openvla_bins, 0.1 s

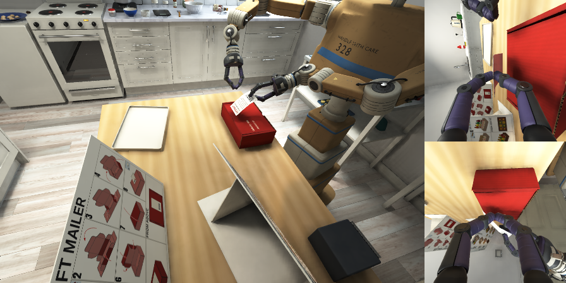R 109 -262 952, 8 99 9, 98 -10 19, 0, tips 0 -8 145, 0 5 146. L 176 -197 875, -92 34 19, 36 57 74, 0, tips 0 3 146, 0 -8 146. Base. Camera 1465, 6 -71 -70

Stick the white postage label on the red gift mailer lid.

128 128 127 128 128 128 1 128 128 128 128 128 128 128 128 128 128 128 128 0 128 128 128 128 128 128 128 128 128
